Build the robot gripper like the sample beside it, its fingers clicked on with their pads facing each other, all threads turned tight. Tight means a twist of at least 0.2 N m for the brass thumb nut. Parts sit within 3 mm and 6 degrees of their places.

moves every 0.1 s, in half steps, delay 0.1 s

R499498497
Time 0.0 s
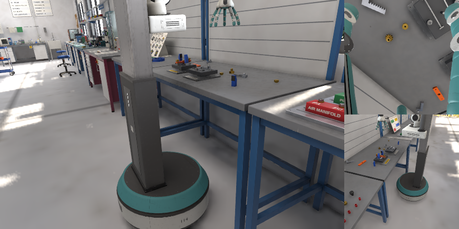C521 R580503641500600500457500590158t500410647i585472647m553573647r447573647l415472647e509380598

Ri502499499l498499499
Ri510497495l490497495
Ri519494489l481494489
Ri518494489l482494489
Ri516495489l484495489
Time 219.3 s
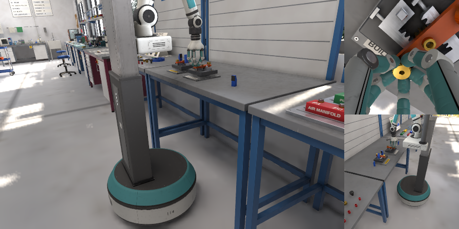C521 R533561630500600500524500403018t500483646i515491646m510513645r494515645l483498646e494406612

R499498497501564498500i479518484r506476485l528498483
R501498498501538498500
Ri481520484m479484483r504474485
R499498497i482521484m478484483r503473484l528499483
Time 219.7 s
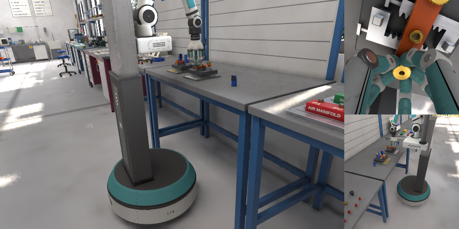C521 R533561630500600500489500401018t500483645i514490645m512512645r496516645l484496646e494406612

hold
R499498497500506500500i482523484r502471484l528499482
R499498497500520500500
R499498497500532500500i483524483m478485483r501470483l528498482
R497498497500538500500i481519484r500470483l529498482
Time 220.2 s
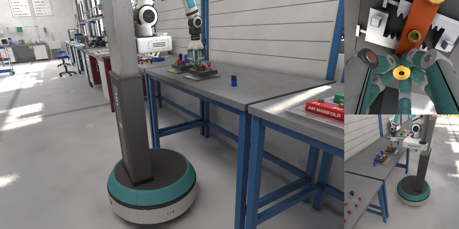C521 R533561630500600500484500401018t500483645i515494646m512512645r495516646l483495647e494406612

R496498499500534500500i480512485m479487484
R499498502500520500500i483500491m482486485r499472484l529500481
R506498502501508498500t500520488i491489499m495485491r506481488l527502482
Rt500520488i488488496m505486496r519494490l521507486
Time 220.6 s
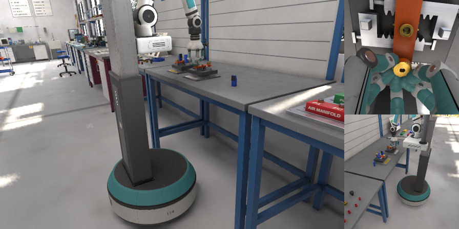C521 R532561630499600500464500407015t500481646i507514636m492510637r486501641l488491645e494406612

Rt500520488i487487496r519497492l518513488
Rt500513493i491493497m501494499r511496494l512508493
R506500496500498500500t500503498i498498499m501498499r503499498l503502498
Rt500499500i500500499m500500499r500500499l500500499
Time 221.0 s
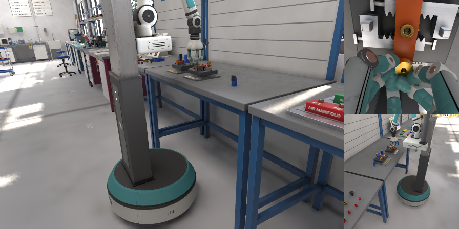C521 R532560630500600500463500407014t500481646i507514637m491507635r485497640l490488645e493406612

R505502498i501500500m501501500l500500499
Rt500500499i501500500r501501499
R503500499501498498500t500500499i501499500m502501501r501501500l500502499
Rt500497499i504497501m505503502r500504500l497501499
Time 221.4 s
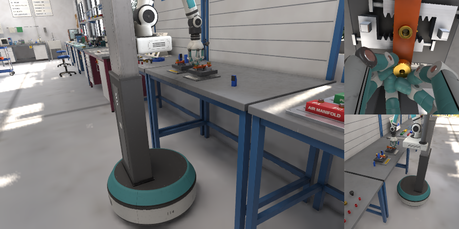C521 R532561630500600500463499407019t500479646i509514637m490509634r482498640l487485645e494406612

Rt500496500i511491506m512508507r501512504l494501500
R501500496500496500500t500497501i515483509m520509511r499514505l493501501
R501502496500486500500i517481510m523512513r503516505l493505502
R503504499500472500500i514476508m524513512r503512504l495505502
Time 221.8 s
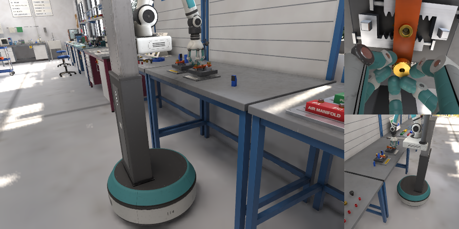C521 R532560630500600500465500406024t500476646i519505643m500516640r482509643l482487645e493406612

R500502500500454500500i506486503m518508506r503508502l496504501
R498498499502442501500i499497500m504500501
R499500497502442501500i497501500m497496499l499501500
R499500497500452500500i496503500m495496498
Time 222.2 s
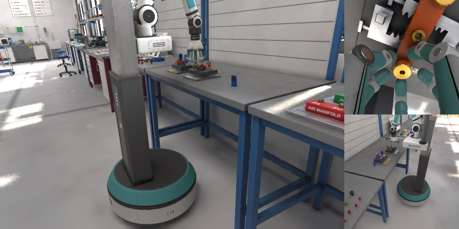C521 R532561630500600500499500400036t500476647i527489647m519523648r486519646l477492646e494406612

R499498497500472500500i497502500
hold
hold
R501498498t500501500i498501500
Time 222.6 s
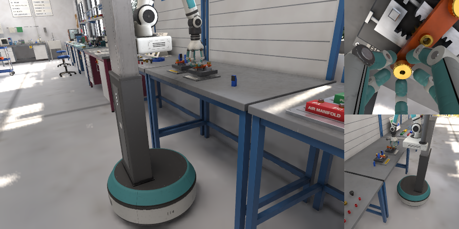C521 R532561630500600500517500401033t500476647i523492647m515520647r485519646l477492646e494406612

R503498499500502500500t500505500i495502500m497497500r502498501l504502500
Rt500506500i494502500m497496500r503497501
Rt500506500i494502500m497496500l505502500
Rt500506500i494502500m497496500r504495500l505502500
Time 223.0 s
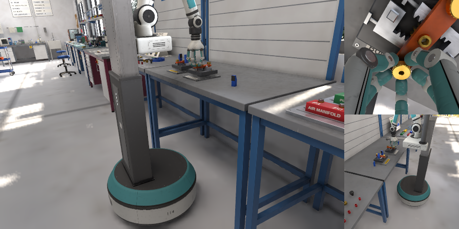C521 R533561630500600500516500401026t500480647i519494647m513518647r487517647l480494647e494406612

Rt500501499i499501499m497496500r504495499l505501500
Rt500500499m497496500r502497499l500500499
Rt500506497i492503496m497496497r504494496l506502497
Rt500514494i481506490m491488491r509486491l515505491
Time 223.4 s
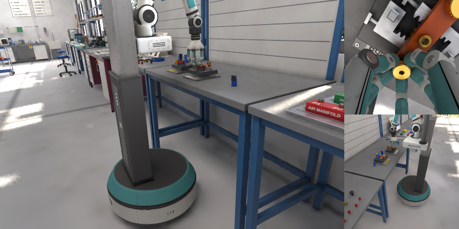C521 R533561630500600500516500401022t500481647i518494647m511515648r489515648l482494647e494406612

Rt500521489i473509483m486481484r515480484l524508485
Rt500522488i471509481m485479483r516477482l526509483
hold
R499498497500502500500t500520488i473509482
R499498497500512500500m486478483
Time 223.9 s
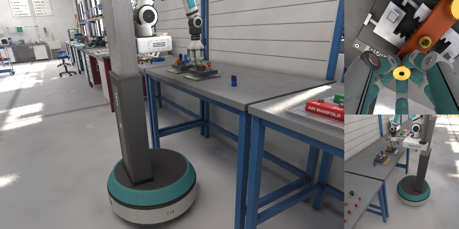C521 R533561630500600500516500401018t500484647i516494647m510514646r490515647l484495646e494406612

R499498497500522500500
R499498497500528500500
R500498496500528500500i473511482m484479483r514475482l525506484
R500498496501518498500i474513481r512475482
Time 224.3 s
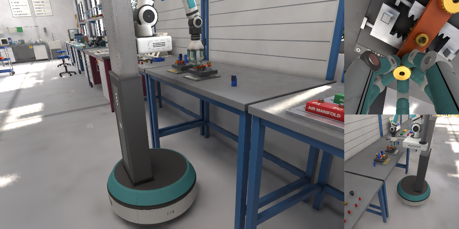C521 R533561630500600500503500400018t500484647i515493647m512513646r492516647l484496646e494406612

hold
Ri474515481m481481483r510474482l525503484
hold
hold
R501498498500506500500i474515480r509473482l525502484
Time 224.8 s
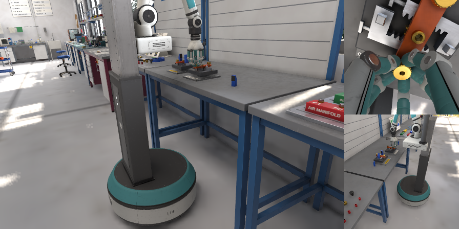C521 R533561630500600500495500400018t500484647i516492647m512513646r493516646l484497646e494406612

R501498498500512500500
R501498496500516500500m480482482l525501484
R501498496500514500500
R501498498500510500500i474515481m480483483r508472482l526500484
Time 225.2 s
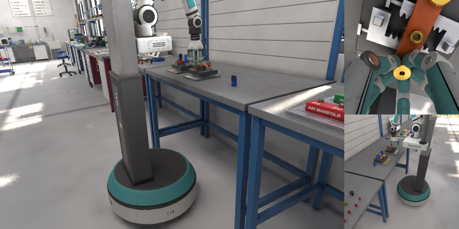C521 R533561630500600500489500401019t500483647i516494647m512512646r493516647l484497646e494406612

R499496497
Rt501521487i475515481r507471481l527499483
hold
Rt501521487m479484483l527498483
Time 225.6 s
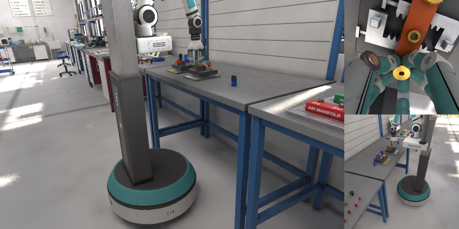C521 R533561630500600500485500401018t500483647i515494647m512512646r491516647l483497646e494406612

hold
R499498497500504500500t501520487i475515481m478484483r514476482
R499498497500510500500t501520487r515477482
R499496497500516500500
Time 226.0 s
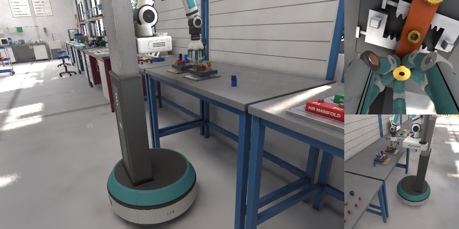C521 R533561630500600500484500401018t500484647i515494647m512512646r487512646l484496646e494406612

R499496497500516500500t501520487m477485483r516478482l527498483
R499498497500514500500
hold
hold
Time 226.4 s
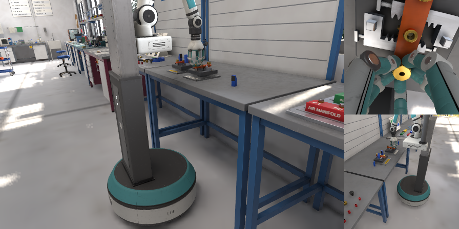C521 R533561630500600500475500403018t500484646i515494647m513512646r488513647l483496646e494406612

Rt501515491i481512486m483486487r512482487l520502488
Rt500505498i493505497m493496497r504493497l508499497
Rt500499500i501500500m500501500r499500500l500499500
Rl500499500
R500498496t500500499m499501499r499500499l500499499
Rt500500499i500501499m499501499r500500499l500499499
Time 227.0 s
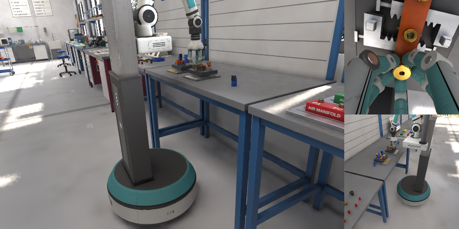C521 R533561630500600500474500403022t500482647i517492648m514513646r487515647l481496647e494406612

Rt500498499i502500499m501503499r498502499l498498499
Rt500493499i508499499m503507500r497506499l494496499
Rt500489499i512498499m504510501r496508500l490494500
Rt500492500i509498500m503507501l492496501
Rm501504501r499504501l497499501
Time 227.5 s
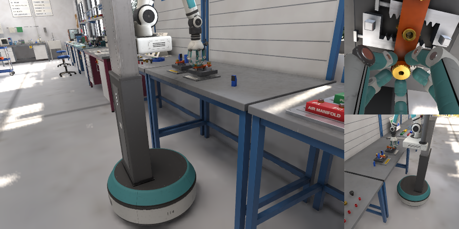C521 R533561630500600500474500403034t500475646i523492646m516519646r484519646l476493646e494406612

Ri501500500
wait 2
R498496499t500499500i501500500m500501500r499501500l499499500
R499488497
R504470489500496500500
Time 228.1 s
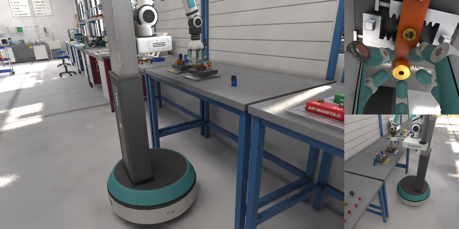C521 R533561630500600500474500403042t500471646i527491646m517523647r483523647l473491647e494406612

R514456476500490500500l499500500
R535468445500476500500
R554490418500464500500
R564502405500458500500
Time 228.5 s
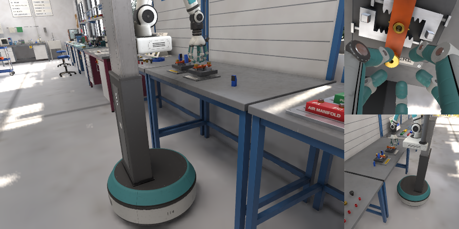C521 R536554624500600500483500401044t500470646i528491646m517524647r482524647l472491647e489403607

R565504403500456500500
R565506403498456499500
R565506403498458499500
R565506403498458499500
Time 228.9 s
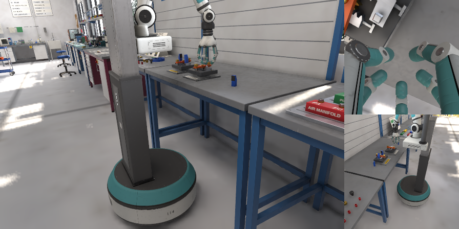C521 R550555604500600501514501401044t500470646i528491646m517524647r482524647l472491647e497406600

R565506403498456499500
R564506405498456499500
R562506404498456499500
R562510404498458499500
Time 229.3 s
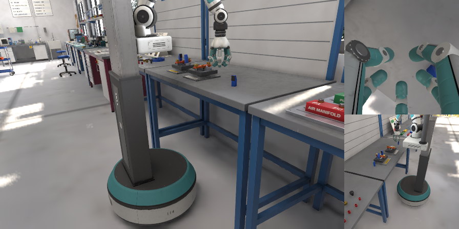C521 R565556584500600501544501410044t500470646i528491646m517524647r482524647l472491647e506411591

R560514410498460499500
R544526434498470499500
R527534459498480499500
R511524483
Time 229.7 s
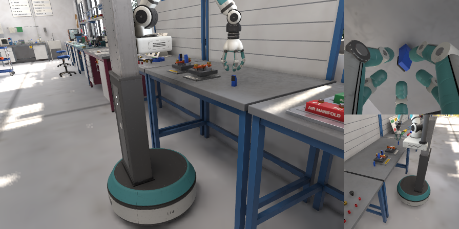C521 R577560566499600500567501426044t500470646i528491646m517524647r482524647l472491647e515418582

hold
R496498500501500498500
hold
R497498501
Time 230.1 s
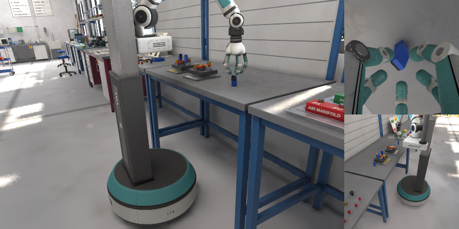C521 R579563564500600500571500429044t500470646i528491646m517524647r482524647l472491647e518421581

hold
hold
R497498501
R499498504
hold
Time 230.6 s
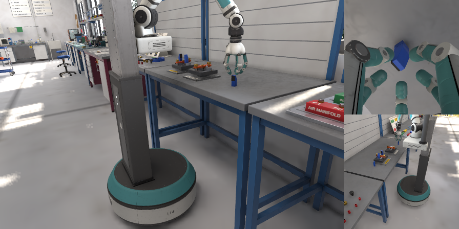C521 R579563564500600500571500429044t500470646i528491646m517524647r482524647l472491647e518420581

hold
hold
R496516499
R496534499
R496542499
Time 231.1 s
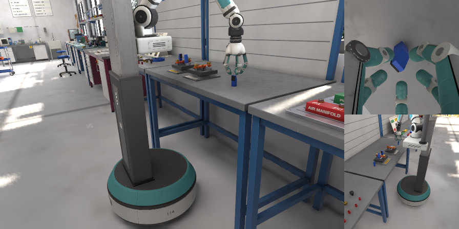C521 R579564564500600500571500429044t500470646i528491646m517524647r482524647l472491647e519421581

R498540499
R498538499
R498534499
R498520499
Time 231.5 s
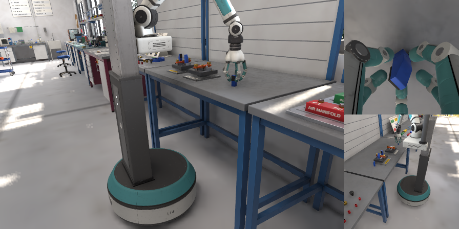C521 R578574564500600500571500429044t500470646i528491646m517524647r482524647l472491647e524426579

hold
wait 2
Rt500503500i497501500m498497500r503497500l503501500
Rt500504500i496501500m497496500r503495500l505501500
Rt500504500m497496500r503495500
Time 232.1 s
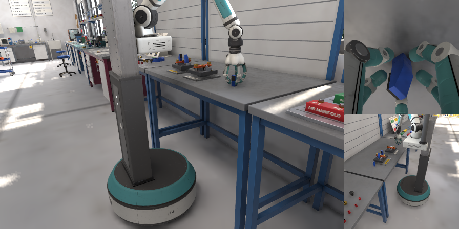C521 R578576564500600500571500429043t500471646i528491646m517524647r483524647l472491647e525428579

Rt500504501i496501501m497495500r503495500l505502500
Rt500504501i496501501m497495500r504495500l505502500
Rt500505500i495502500m497495500r504495500l505502500
Rt500506500i494502500m496495500r504495500l505502500
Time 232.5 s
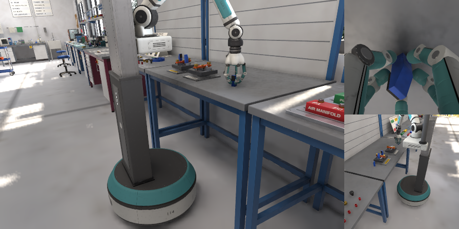C521 R578576564500600500571500429030t500476647i523492647m513518647r487518647l478493647e525428579

Rt500506500i494502500m496495500r504495500l505502500
Rt500503500i494502500m496495500r504495500l505502500
Rt500500499m499499499r501499499l506502500
Ri499501499l506502500
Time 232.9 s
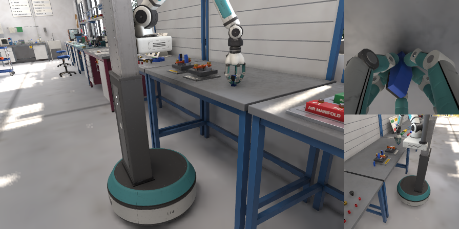C521 R578576564500600500571500429021t500480648i518494648m511515648r489515649l483495647e525428579

Rt500508497i491503496m494492496r506491495l506502497
Rt500516493i481506488m487482489r513482488l516505489
Rt500522488i471509480m482475480r519474480l525507480
R496484505500498500500t500524485i469510477m482474477r520473477l528508478
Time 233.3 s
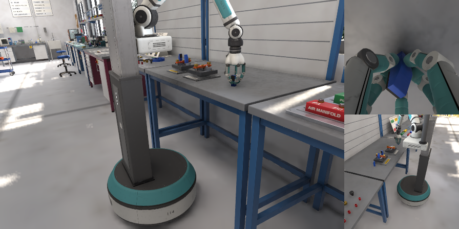C521 R578576564500600500571500429019t500481647i517494648m509513648r490514648l486496647e525428579

R492460514500494500500m483474478l527508480
R482444534498484499500t500523486i470510478m484475479r517474478l526507480
R467446560500474500500
R459456581500466500500
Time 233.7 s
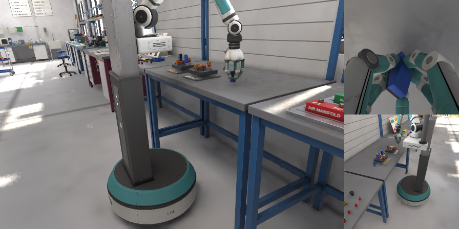C521 R577570567500600500574500433016t500481647i516495647m508512647r492513647l487496646e521423582

R456466588500462500500
R454472592500460500500
R453474591502460501500
R453474589502460501500
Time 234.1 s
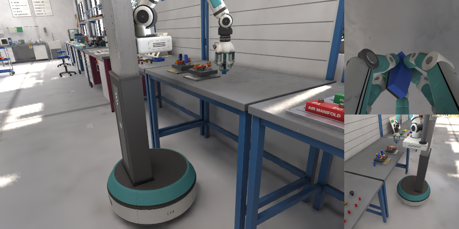C521 R568562586500600499590499456017t500481647i516495647m508512647r492513647l487496646e512414592

R453474589502460501500i470509478m485474479r516473479
R455474590500460500500
R455474590500460500500
R455472590502460501500
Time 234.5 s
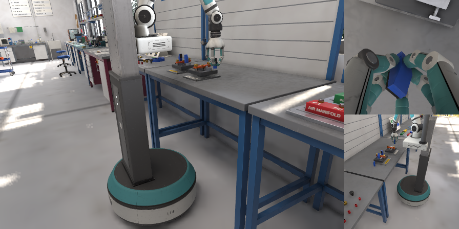C521 R558557605501600499599499484017t500481647i516495647m508512647r492513647l487496646e503409601

R453472589502460501500
R454474587502460501500
R455476590501460503500m486474480r516473479l526506480
R455484590501460503500
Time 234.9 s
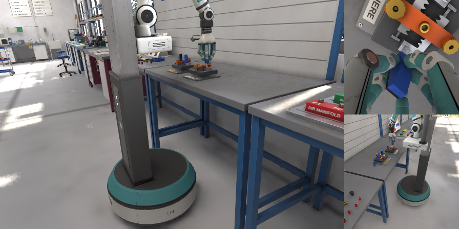C521 R549551625501600499599499514016t500481647i516495647m508512647r492513647l487496646e493405607

R455496590502460501500
R461514575502466501500
R474532548502478501500
R488534523502490501500
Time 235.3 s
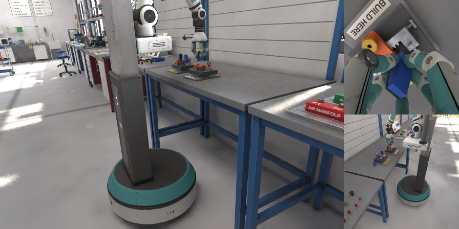C521 R539551643501600499591500542016t500481647i516495647m508512647r492513647l487496646e489404614

R497518507502496501500
Ri469509478m487473480r515473480
hold
hold
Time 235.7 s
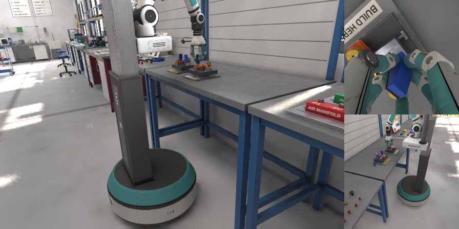C521 R538555647500600500589500546016t500481647i516495647m508512647r492513647l487496646e492406617

R499498497
hold
R500498496
R500498494t500524485r514473479
hold
